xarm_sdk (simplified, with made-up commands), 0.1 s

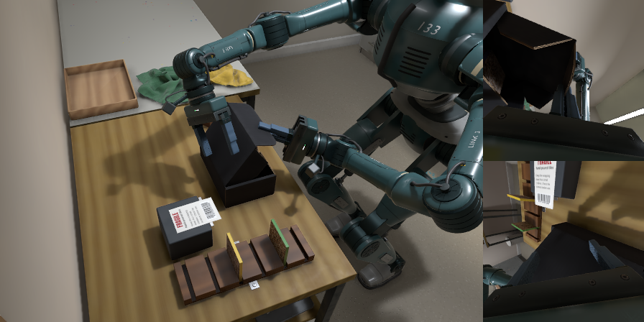R 600 11 123, -12 57 -82, 38 -73 -56, 96. L 490 12 157, 84 -48 26, -30 0 95, 2. Base. Camera 819 634 725, -29 -66 -70, -92 38 3
right.set_servo_cartesian([599.6, 11.1, 123.3, -145.3, -7.4, 22.5])
right.set_gripper_position(739)
left.set_servo_cartesian([490.0, 12.0, 156.9, 74.6, -8.4, 62.5])
left.set_gripper_position(14)
base.move(0.0, 0.0, 0.0)

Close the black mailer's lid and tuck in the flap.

right.set_servo_cartesian([599.8, 11.0, 123.3, -145.4, -7.4, 22.3])
left.set_servo_cartesian([491.0, 12.2, 156.9, 74.2, -8.7, 62.6])
left.set_gripper_position(22)
